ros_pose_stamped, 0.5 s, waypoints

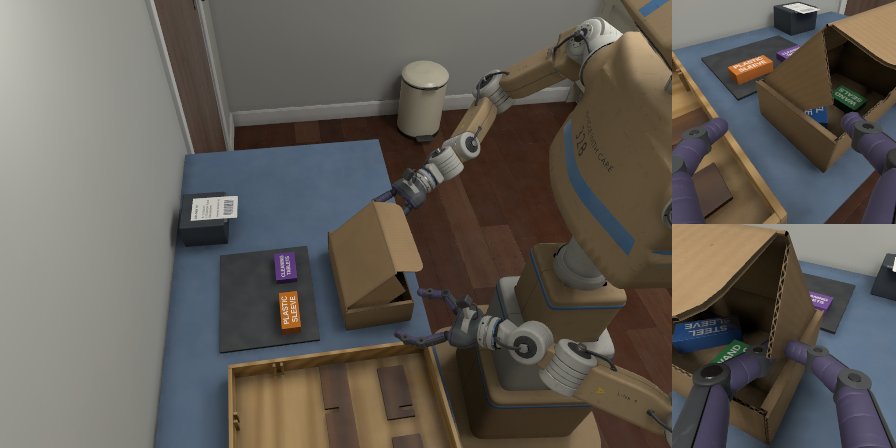R 507 -87 97, 79 53 -31, 55 -83 0, 0, tips 0 -8 147, 0 7 146. L 446 185 120, 80 -49 -35, -51 -86 4, 93, tips 0 55 146, 0 -55 147. Base. Camera 614 752 1041, -1 -66 -75, -100 2 0
right_pose: {position: {x: 0.5068, y: -0.0869, z: 0.0970}, orientation: {x: -0.774, y: -0.234, z: -0.564, w: 0.169}}
right_gripper: {position: 0.0000}
right_thumb: {thumb_x: 0.0000, thumb_y: -0.0079, thumb_z: 0.1465}
right_index: {index_x: 0.0000, index_y: 0.0073, index_z: 0.1460}
left_pose: {position: {x: 0.4457, y: 0.1848, z: 0.1199}, orientation: {x: 0.795, y: -0.208, z: 0.545, w: 0.167}}
left_gripper: {position: 0.0934}
left_thumb: {thumb_x: 0.0000, thumb_y: 0.0554, thumb_z: 0.1462}
left_index: {index_x: 0.0000, index_y: -0.0546, index_z: 0.1466}
base: {forward: 0.0000, left: 0.0000, turn_left: 0.000}

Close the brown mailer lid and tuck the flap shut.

right_pose: {position: {x: 0.5072, y: -0.0865, z: 0.0964}, orientation: {x: -0.774, y: -0.234, z: -0.563, w: 0.170}}
right_thumb: {thumb_x: 0.0000, thumb_y: 0.0054, thumb_z: 0.1400}
right_index: {index_x: 0.0000, index_y: -0.0111, index_z: 0.1372}
left_pose: {position: {x: 0.4849, y: 0.1699, z: 0.1685}, orientation: {x: 0.779, y: -0.352, z: 0.412, w: 0.314}}
left_gripper: {position: 0.0937}
left_thumb: {thumb_x: 0.0000, thumb_y: 0.0551, thumb_z: 0.1459}
left_index: {index_x: 0.0000, index_y: -0.0546, index_z: 0.1464}
base: {forward: 0.0000, left: 0.0001, turn_left: 0.000}
